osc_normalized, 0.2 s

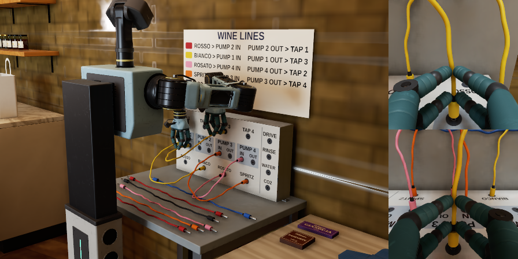R 476 -24 253, 5 0 -100, 0 100 0, 1, tips 19 -7 132, 19 10 132, -19 10 131, -19 -9 131. L 478 204 148, 2 0 -100, 2 100 0, 0, tips 19 7 132, 19 -9 132, -19 -9 132, -19 10 131. Base. Camera -872 -1324 663, 67 71 -21, 73 -68 1

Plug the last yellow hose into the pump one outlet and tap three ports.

[0.030, -0.003, -0.004, 0.000, 0.000, 0.000, 1.00, 0.006, 0.013, -0.009, 0.000, -0.019, -0.012, 0.000, -0.019, -0.010, 0.000, 0.018, -0.009, 0.026, -0.002, -0.003, 0.000, 0.000, 0.000, 1.00, 0.000, 0.000, 0.000, 0.000, 0.006, -0.003, 0.000, 0.007, -0.003, 0.000, -0.006, -0.003, 0.000, 0.000, 0.000]
